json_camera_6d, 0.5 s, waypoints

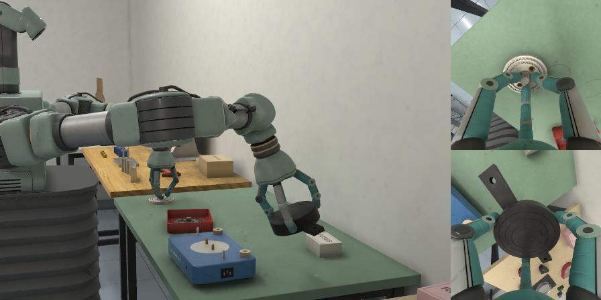R 146 142 1256, 37 91 20, 72 -15 -67, 100, tips 0 -56 147, 51 29 146, -51 29 147. L -218 147 1970, -1 99 15, 95 -4 30, 21, tips 0 19 147, 16 -9 147, -16 -9 147. Base. Camera 489, 0 -99 -16
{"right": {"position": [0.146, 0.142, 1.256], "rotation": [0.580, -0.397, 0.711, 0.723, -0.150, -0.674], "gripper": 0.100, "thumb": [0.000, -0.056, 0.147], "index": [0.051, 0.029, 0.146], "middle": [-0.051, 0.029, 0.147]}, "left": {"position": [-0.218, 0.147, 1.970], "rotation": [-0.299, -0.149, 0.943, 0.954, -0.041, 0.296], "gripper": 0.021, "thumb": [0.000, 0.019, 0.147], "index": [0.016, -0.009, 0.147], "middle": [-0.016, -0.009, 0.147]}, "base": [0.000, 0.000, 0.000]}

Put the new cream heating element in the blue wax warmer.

{"right": {"position": [0.146, 0.141, 1.255], "rotation": [0.580, -0.398, 0.710, 0.723, -0.149, -0.674], "gripper": 0.085, "thumb": [0.000, -0.028, 0.142], "index": [0.012, 0.008, 0.138], "middle": [-0.013, 0.009, 0.139]}, "left": {"position": [-0.218, 0.153, 1.971], "rotation": [-0.300, -0.149, 0.942, 0.954, -0.043, 0.297], "gripper": 0.000, "thumb": [0.000, 0.009, 0.144], "index": [0.005, -0.003, 0.143], "middle": [-0.005, -0.003, 0.143]}, "base": [0.000, 0.000, 0.000]}
